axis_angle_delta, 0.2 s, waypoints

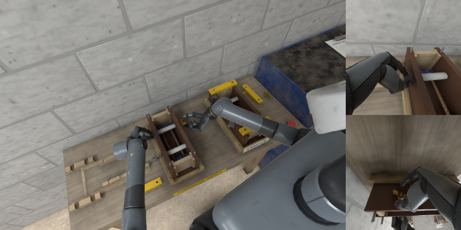R 567 -90 83, 62 78 -9, -32 14 -94, 28, tips 17 15 124, 26 76 125, 6 43 69, -13 42 61. L 604 105 86, -9 -64 -77, -99 -2 13, 5, tips 16 -29 123, 24 -57 125, 6 -45 63, -14 -43 56. Base. Camera 99 185 931, 52 -23 -82, -53 -84 -10

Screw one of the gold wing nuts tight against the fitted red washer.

right position: -0.2 -1.1 0.0; rotation: -0.50 -0.67 0.55 4.6; gripper: 4.1; thumb: 0.0 -0.9 0.0; index: 0.1 0.9 0.0; middle: 0.0 0.0 0.4; ring: 0.0 -0.1 0.5
left position: 0.0 0.0 0.0; rotation: 0.11 -0.01 -0.99 0.3; gripper: 0.0; thumb: 0.5 -3.0 -1.3; index: -0.2 3.1 -1.7; middle: 0.0 0.0 0.0; ring: 0.0 0.0 0.0
base: 0.0 0.0 0.0
